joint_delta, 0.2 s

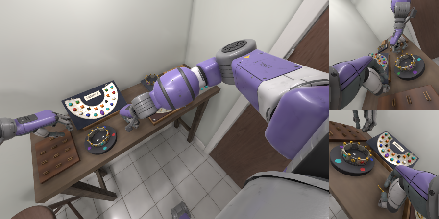R joints 99 42 -108 109 28 -52 76, 494 -88 4, 0 0 -100, 95 32 0, 6, tips 17 32 107, 18 62 108, 7 44 74, -10 40 66. L joints 103 48 -99 80 132 -39 -68, 560 146 74, 7 -19 -98, -31 93 -20, 15, tips 15 -32 124, 23 -62 125, 6 -62 125, -10 -40 66. Torso joints 434. Base. Head -34 52. Camera 148 -42 510, 51 -34 -79, -56 -83 0

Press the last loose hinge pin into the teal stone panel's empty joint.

R496499500497496502501501i500500500m500500500r500500499 L500500500500500500500499t500500500i500500500m500500500r500500500
